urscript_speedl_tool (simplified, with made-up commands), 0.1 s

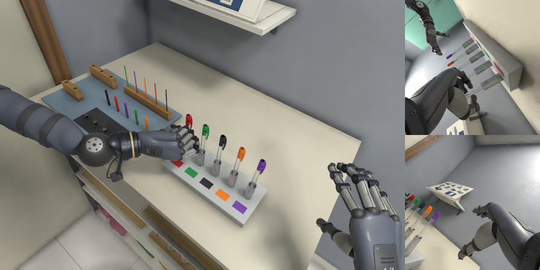R 258 374 216, -6 42 90, -3 -91 42, 96, tips 15 -12 123, 21 106 124, 4 106 125, -13 107 122, -28 104 102. L 2 445 429, 55 11 83, -83 0 56, 8, tips 17 -31 106, 18 -63 108, 6 -43 74, -9 -40 67, -21 -39 59. Base. Camera 553, 6 72 69, 100 -8 0

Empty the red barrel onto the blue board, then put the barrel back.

right: speedl(in_tool([0.000, 0.000, 0.000, 0.00, 0.00, 0.00]), a=5)
right: rq_move(0)
right: set_thumb([0.000, 0.000, 0.000])
right: set_index([0.000, 0.000, 0.000])
right: set_middle([0.000, 0.000, 0.000])
right: set_ring([0.000, 0.000, 0.000])
right: set_little([0.000, 0.000, 0.000])
left: speedl(in_tool([0.002, 0.003, 0.010, 0.00, 0.00, 0.00]), a=5)
left: rq_move(232)
left: set_thumb([0.000, 0.000, 0.000])
left: set_index([0.000, 0.000, 0.000])
left: set_middle([0.000, 0.000, 0.000])
left: set_ring([0.000, 0.000, 0.000])
left: set_little([0.000, 0.000, 0.000])
set_base([0.000, 0.000, 0.00])
